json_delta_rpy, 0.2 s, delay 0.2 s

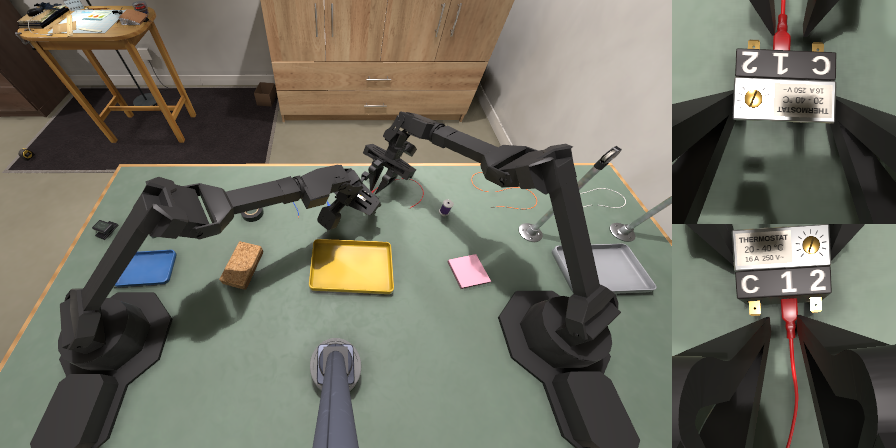R 463 -117 31, -31 31 -90, 68 73 1, 15. L 424 -79 24, 38 -35 -86, -69 -72 -1, 49. Camera -89 0 657, 57 0 -82, 0 -100 0

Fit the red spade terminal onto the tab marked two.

{"right": {"position": {"x": -1.6, "y": 1.2, "z": -2.8}}, "left": {"grip": 0.59}}
